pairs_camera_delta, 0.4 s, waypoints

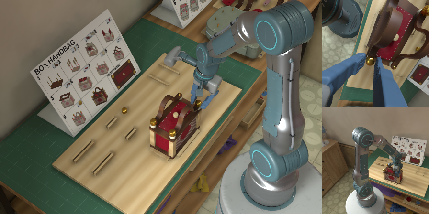R 122 -25 1639, -14 57 81, -85 -48 19, 26. Camera 1404, 0 -65 -76

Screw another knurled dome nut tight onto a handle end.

position x=-1 y=+7 z=-6 rotation rx=+0.2 ry=-30.2 rz=-35.9
